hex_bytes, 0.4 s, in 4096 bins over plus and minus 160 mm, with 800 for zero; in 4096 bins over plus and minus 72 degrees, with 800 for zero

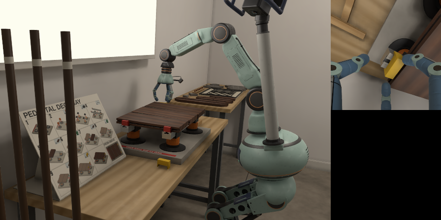R 8 328 1750, -4 99 -10, -36 -10 -93, 65, tips 0 -41 147, 34 20 146, -35 21 147. Base. Camera 499, 1 22 98, 100 -5 0

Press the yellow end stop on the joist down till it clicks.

8068308138347FF801CBC8008998017967C28018717C1801800800800
